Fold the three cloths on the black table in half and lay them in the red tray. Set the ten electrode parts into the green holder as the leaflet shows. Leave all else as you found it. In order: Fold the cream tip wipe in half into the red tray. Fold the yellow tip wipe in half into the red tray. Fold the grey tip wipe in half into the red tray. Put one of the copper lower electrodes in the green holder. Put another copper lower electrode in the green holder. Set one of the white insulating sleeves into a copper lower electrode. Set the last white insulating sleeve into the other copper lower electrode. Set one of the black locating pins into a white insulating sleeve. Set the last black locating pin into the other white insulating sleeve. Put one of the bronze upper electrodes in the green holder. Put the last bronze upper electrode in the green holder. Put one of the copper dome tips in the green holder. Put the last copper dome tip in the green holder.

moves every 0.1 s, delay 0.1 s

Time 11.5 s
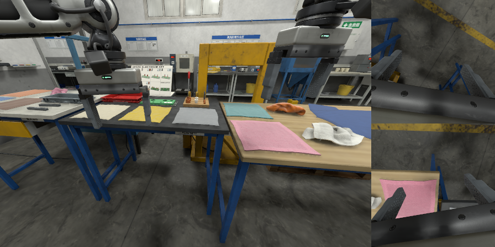C527 R563525323500600500401500486110e601489265 L463542321500600500401500486110e411500272 E492527

hold
E503510
E510535
E519566
E526590
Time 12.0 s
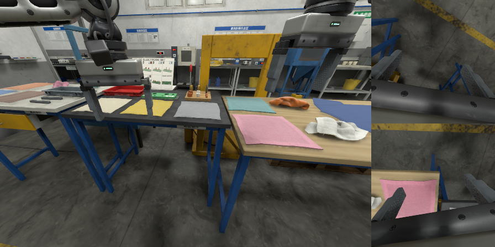C532 R565523322500600500401500488110e602487263 L465540321500600500401500488110e412498275 E493531

E527594
E522576
hold
hold
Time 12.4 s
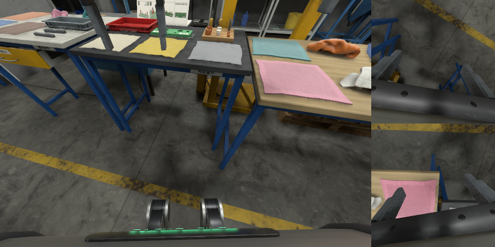C553 R575516317500600500400500498110e605479254 L475533327500600500400500499110e417490285 E499553

hold
hold
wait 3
R500499500 L500499500
R500494500e500494500 L500494500e500494500
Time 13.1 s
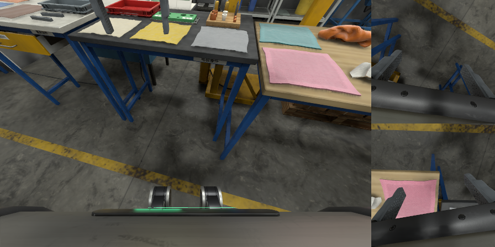C555 R576515316500600500400500500110e605479253 L477532327500600500400500500110e418490287 E500555

R500487500e500487500 L500487500e500487500
R500481500e500481500 L500481500e500481500
R500476500e499478500 L500476500e501478500
R500474500e498477500 L500474500e501477500
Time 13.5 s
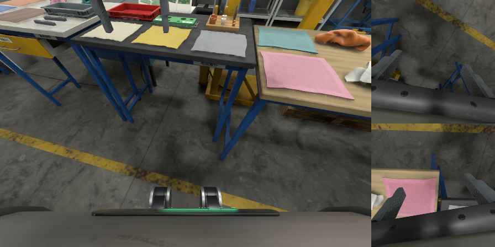C555 R576514316500600500400500500110e605480253 L476531327500600500400500500110e418491287 E500555

R500476500e499478500 L500476500e501478500
R500479500e500479500 L500479500e500479500
R500480500e500479500 L500480500e500479500
R500481500e501480500 L500481500e500480500
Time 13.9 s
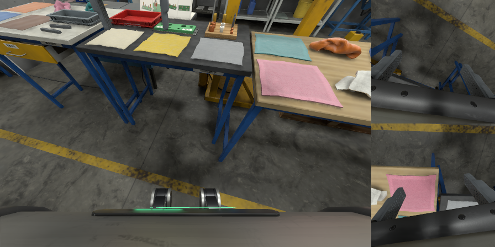C555 R576513316500600500400500500110e604479253 L477530327500600500400500500110e419490287 E500555

R500480500e500480500 L500481500e500480500
R500480500e500480500 L500480500e500480500
R500480500e500480500 L500479500e500480500
R500483500e501481500 L500483500e499481500
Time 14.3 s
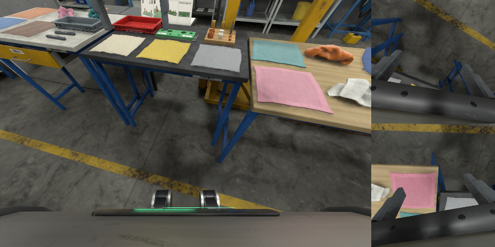C555 R576513316500600500400500500110e604478253 L477530327500600500400500500110e419489287 E500555

R500489500e503484500 L500490500e498484501
L500496500
hold
hold
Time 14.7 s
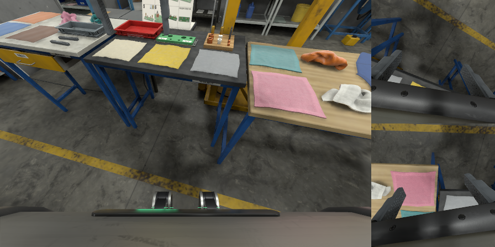C555 R576515316500600500400500500110e605479253 L477532327500600500400500500110e418490287 E500555

hold
hold
L494507498499492499494
L488515496499484499488
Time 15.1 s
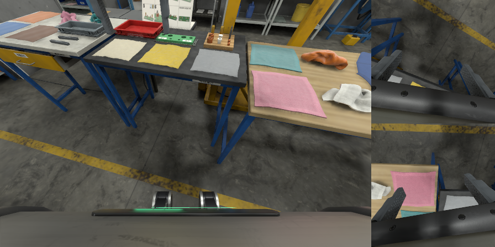C555 R576515316500600500400500500110e605479253 L476533327500600500400500495104e417490287 E500555

L485518496499482499500
L486516496498482499494
L487517496498482499500
L487517496499482498494
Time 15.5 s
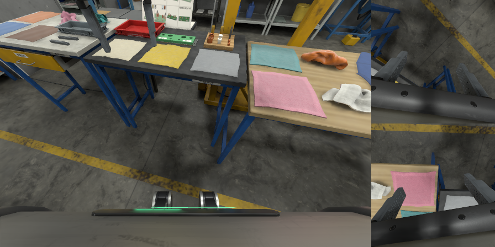C555 R576515316500600500400500500110e605479253 L470540325502600498404501471092e412492285 E500555

L486517496499482498500e485504492
L486517496498482499494
L487517496498482499500
L486517496498481499494
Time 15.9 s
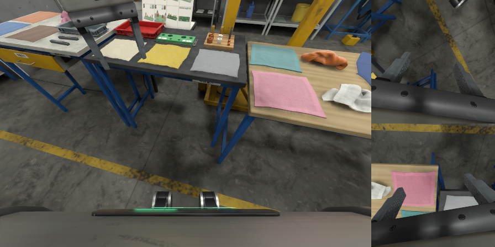C555 R576515316500600500400500500110e605479253 L464548324505600497416502446080e405495282 E500555

L486517496499481499500
L487517496499482498494
L487517496498482498500
L486517496498482499494e488505490
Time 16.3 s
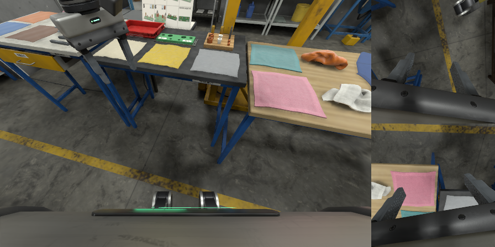C555 R576515316500600500400500500110e605479253 L458555322509600496434503425068e398498279 E500555

L486517496499482499500
L486516496499482499494
L486517496498482499500
L487517497498482499494
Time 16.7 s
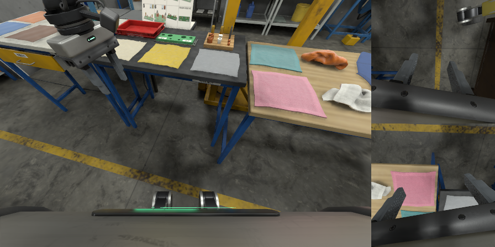C555 R576515316500600500400500500110e605479253 L452562320511599497458502409056e393501274 E500555

L487517496498482499500
L487516497499483499500
L492510498499490499500
hold
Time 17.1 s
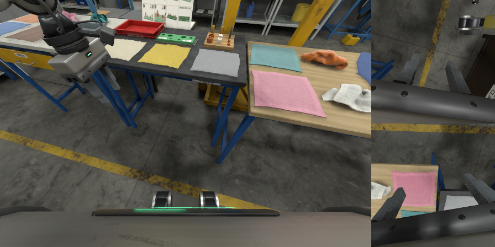C555 R576515316500600500400500500110e605479253 L447570319514599498482500402050e388506271 E500555

L500500500500500500500
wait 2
R501500500
R503500499500502500500
R507500497501505501500
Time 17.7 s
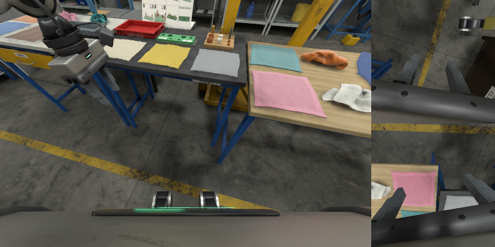C555 R576515316500600500400500500110e605479253 L447570319514599498483500401050e387506270 E500555

R511500495502507501500
R515500494502508501500
R517500493502510501500
R519502491502512502500e510506483
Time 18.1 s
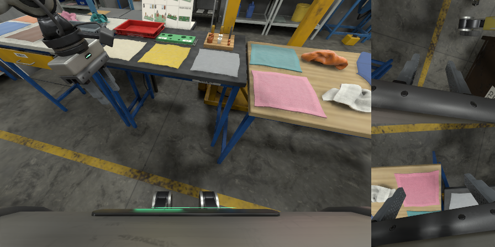C555 R580515314499600502400499509110e608480250 L447570319514599498483500402050e387506270 E500555

R521504490502514503500e512507481
R522505489502515504500e515512480
R523508488502516505500e516515479
R522511487502517505500
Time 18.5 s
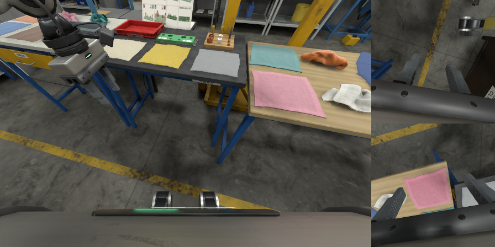C555 R589516310495600506405494529110e614484242 L447570319514599498483500402050e387506270 E500555

R520513487502518506500
R518517487501518508500e517526481
R515520488501517509500e516528483
R509522490500516509500
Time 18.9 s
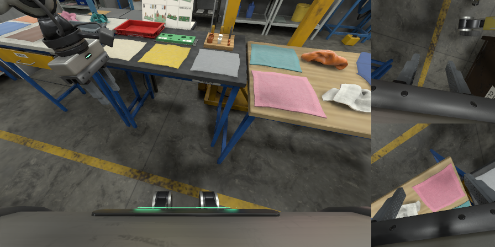C555 R599523304486598512419482556110e623497231 L447570319514599498483500402050e387506270 E500555

R503524493499516510500
R497526497499515510500
R491526500499513510500
R484525502498511511500e510537506
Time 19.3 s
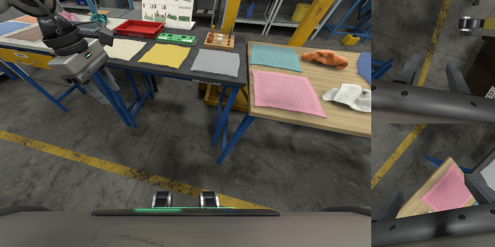C555 R600533301476596515435472571110e628509229 L447570319514599498483500402050e387506270 E500555

R477524505497509511500e509540513
R470523509497509512500e507538520
R463520513496508512500e502534525
R456517516494508512500e500532533
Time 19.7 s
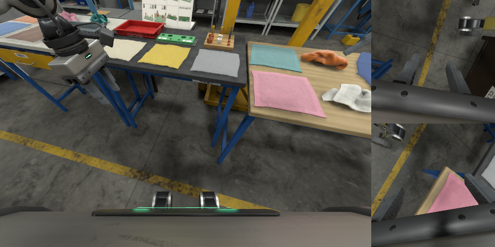C555 R588544304460590517455465582110e632529237 L447570319514599498483500402050e387506270 E500555

R450515517492508513500e496527539
R446512517490507512500e492520541
R443508516489506510500e488513545
R442506513489506507500e485508545
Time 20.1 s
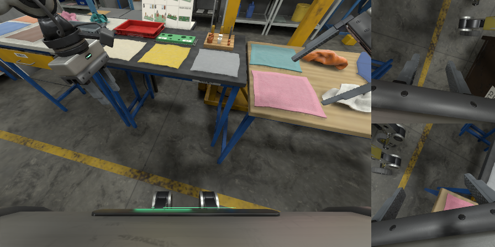C555 R569550311448585511468469589110e630538250 L447570319514599498483500402050e387506270 E500555

R442506508488506505500e482501544
R443505504488505502500e481494541 Le501497499
R445505500489505499500e479489539
R449505497490505497500e476484537
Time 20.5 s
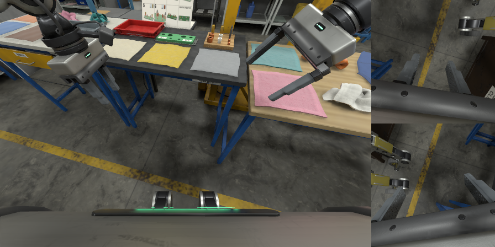C555 R544552315443582501477484596110e622538269 L447569319514599498483500402050e388506270 E500555

R453507494491506494500e476480533 Le499500500
R458509492493506492500e476476528
R464510491494506491500e475476525
R471511491495507490500e475475521
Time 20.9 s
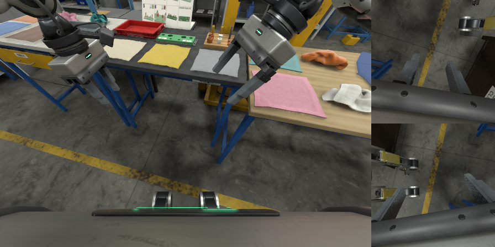C555 R523556312450587494485498599110e611530285 L447570319514599498483500402050e388506270 E500555

R476512492497508490500e475474517
R481514493498508490500e476474513
R486513495499508490500e477474510
R490512496500507490500e479475507
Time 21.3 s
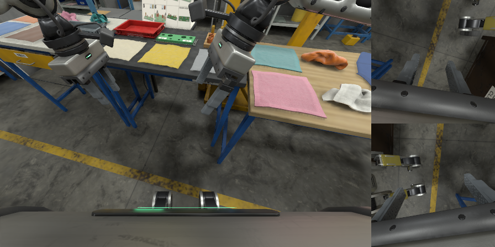C555 R512562309464593493497506600110e600519292 L447570319514599498483500402050e388506270 E500555

R493512497501507491500e480477505
R496511499502507491500e483480503
R499509500502506492500e485483502
R500507501502506494500e488485500
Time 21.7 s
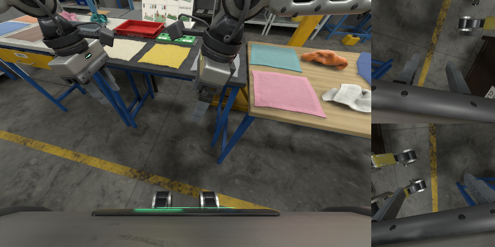C555 R508567307477597498508504600110e591509295 L447570319514599498483500402050e388506270 E500555

R501505501502505495500e490488500
R501505500501503496500e492491500
R500503501501502498500
R500501501
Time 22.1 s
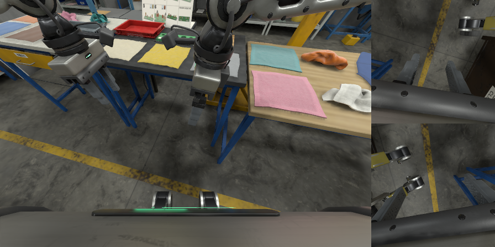C555 R509570308486599502516501599110e586503295 L447570319514599498483500402050e388506270 E500555

hold
hold
hold
B501500501
B504500507
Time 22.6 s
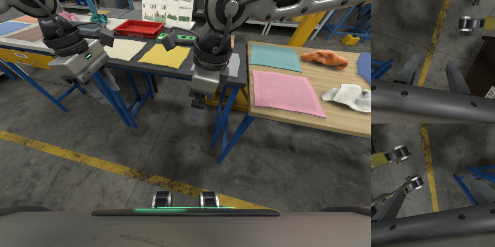C555 R509570308486599503517500599110e586503295 L447570319514599498483500402050e388506270 E500555

B508500515
B514500524
B519501533
L499500500 B524501542
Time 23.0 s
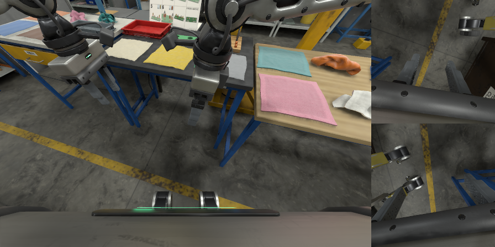C555 R508570308486599503517500599110e587503293 L447570319514599498483500402050e388506271 E500555

R499501500 B528501549
B532501556
B536502562
R499500500 B539503568
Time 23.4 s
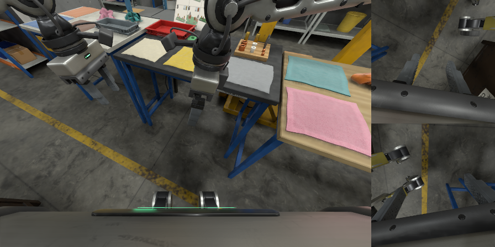C555 R508570308486599502517500599110e588503291 L446570318514599498483500402050e388506271 E500555

L499501500500499500500 B541503572
B543503576
B545503579
B546503581
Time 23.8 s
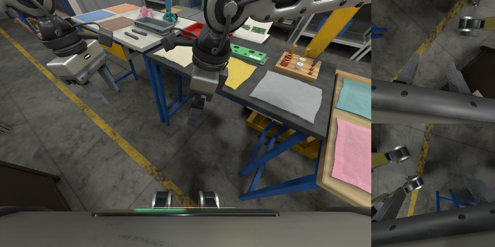C555 R508570308486599502517500599110e588503290 L446570318514599498484500401050e389506271 E500555

B546504581
B546504580
B545503579
B543503577
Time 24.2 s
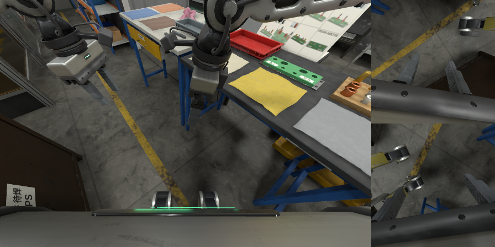C555 R508570308486599502517500599110e588503290 L446570318514599498484500401050e389506270 E500555

B542503573
B539503569
B536502564
B533502558
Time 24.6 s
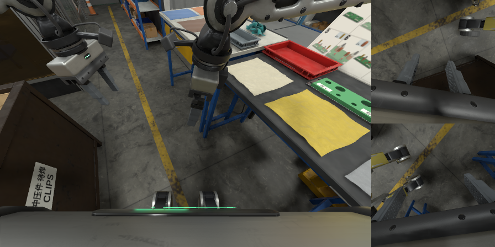C555 R508570308486599502517500599110e588503291 L446570318514599498484500401050e388506270 E500555

B529501551
L501500500 B525501543
L501499500 B520501535
B515500527
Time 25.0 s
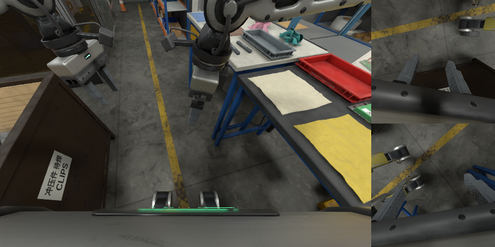C555 R508570308486599502517500599110e587503293 L446570318514599498484500401050e388506270 E500555

R501500500 L500500500 B510500518
L501500500500501500500 B505500509
L501500500 B503500500
B504500491
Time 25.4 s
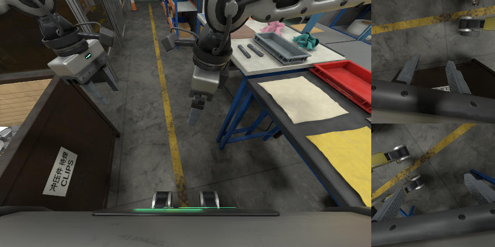C555 R509570308486599502517500599110e587503295 L447570319514599498483500402050e388506270 E500555

B509500483
B514500475
R501500501 B518499466
R501500500500501500500 L501500501 B522499458
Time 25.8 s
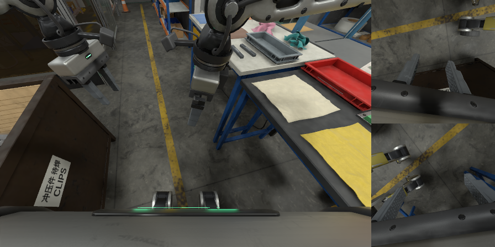C555 R509570308486599503517500599110e587503295 L447570319514599498483500402050e388506270 E500555

R501500500 B526499452
B530499445
B533498439
B536498434
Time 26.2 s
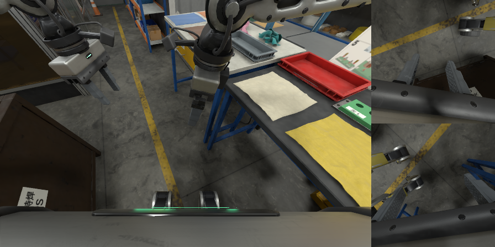C555 R509570308486599503518500598110e585503295 L447570319514599498483500402050e387506266 E500555

R501500500 B538497429
B540497425
B541497422
L501500500 B542497420
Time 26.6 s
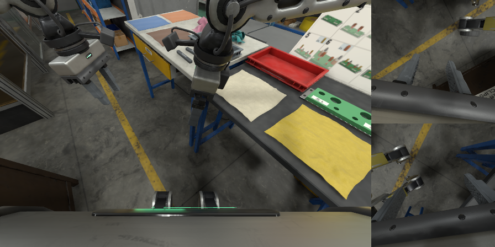C555 R509570308486599503518500598110e585503295 L447570319514599498483500402050e386506265 E500555

B543497418
B544497418
B544497419
B543496420
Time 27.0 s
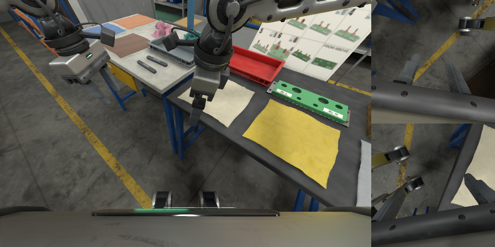C555 R509570308486599503518500598110e585503295 L447570319514599497483500402050e387506264 E500555

B541496422
B539497425
B537498430
B535498435
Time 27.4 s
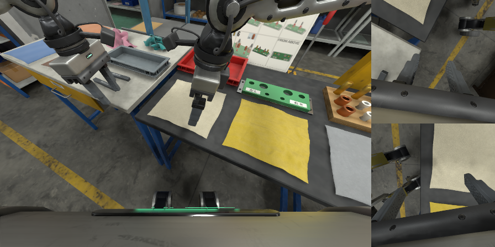C555 R509570308486599503517500598110e587503295 L447570319514599497483500402050e388506270 E500555

B532498440
B529499445
B525499452
B521499460
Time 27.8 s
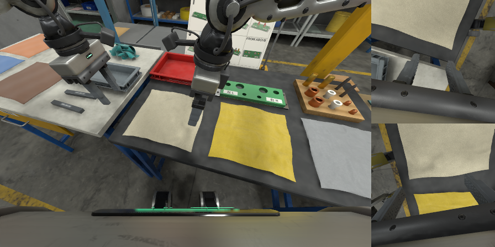C555 R509570308486599503517500598110e585503295 L447570319514599497483500402050e387506267 E500555

B517499468
L499499499 B513500476
R499500500 B509500484
R498500500 L499500499 B504500492
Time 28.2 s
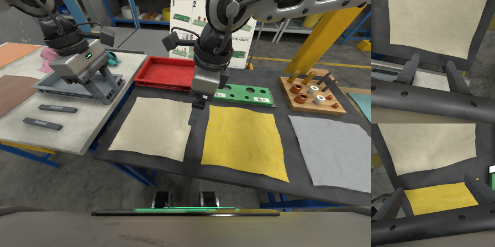C555 R509570308486599503517500598110e586503295 L447570319514599497483500401050e387506269 E500555

hold
R500499499
hold
hold
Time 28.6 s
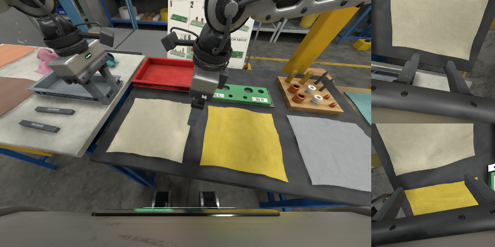C555 R509570308486599503517500598110e586503295 L447570319514599498483500402050e388506270 E500555

R496513501500500500485 L501513499
R492526501500500500470 L501526498e496517505
R491531502 L501531499
R491530502500499500485 L501530499500499500500
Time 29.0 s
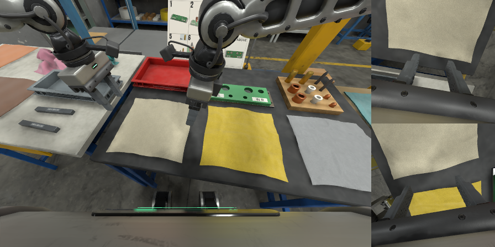C555 R506577308486599503517500598080e584505297 L447577318514599497483500402050e387509271 E500555

R492530501 L502530498
R491530502500500500485 L502530498
R491530502500500500500 L501530498
R492527501 L501528498e500515506
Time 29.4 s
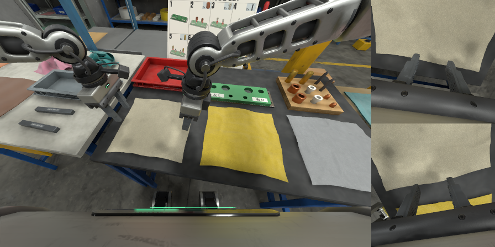C555 R502592309486599502517500599050e577514302 L448592317514599498483500401050e387515275 E500555

R495516501 L501517499e500512504
R498506501 Le500505501
L500500500
hold
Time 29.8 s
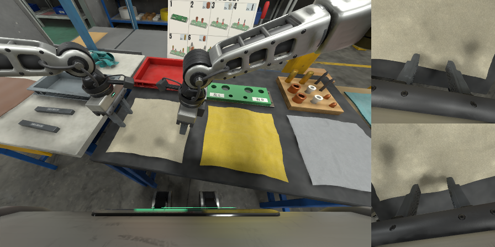C555 R501596309486599502517500599050e575516303 L448596317514599498484500401050e387518276 E500555

hold
R500503499 L500504500
R500507499 L500508501
R499509499 L500508501
R499507500 L500506501
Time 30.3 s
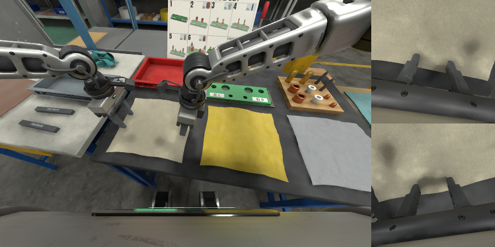C555 R501598309486599502517500599050e575517304 L448598317514599498484500401050e387519276 E500555

R500505500 L500506500
R500505500 L500505500
R500504500e498497500 L500503500
R500503500e499497500 L500503500
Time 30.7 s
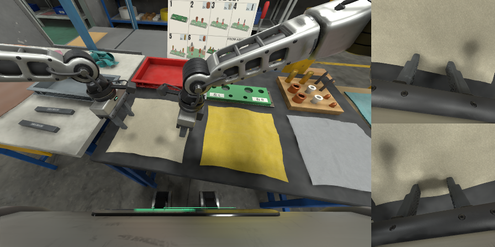C555 R500601309486599502517500599050e574518304 L448601317514599498483500401050e387520277 E500555

hold
hold
hold
R500503500500500500494 L500503500500499500494
hold
